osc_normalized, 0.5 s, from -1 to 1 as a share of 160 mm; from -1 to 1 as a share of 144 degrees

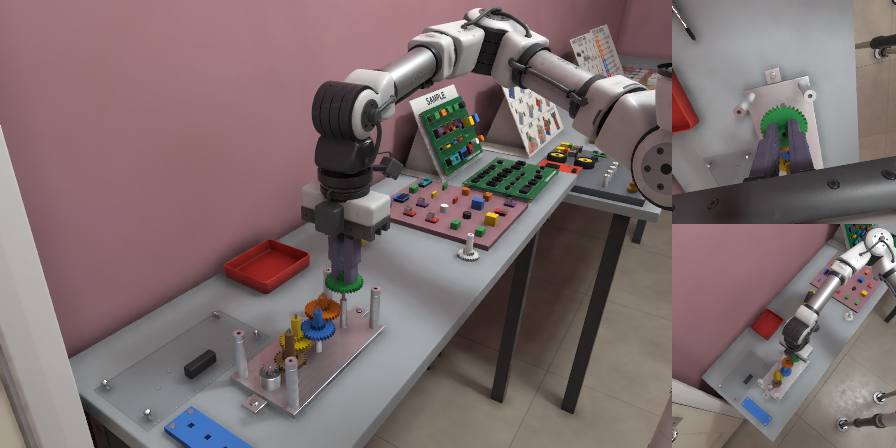R 498 331 902, 0 -1 -100, -95 -33 1, 11. Base. Camera 12 692 1275, 73 -52 -44, -58 -82 1

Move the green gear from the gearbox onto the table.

[-0.021, -0.490, 0.086, 0.000, 0.000, 0.000, 0.99, 0.000, 0.000, 0.000]
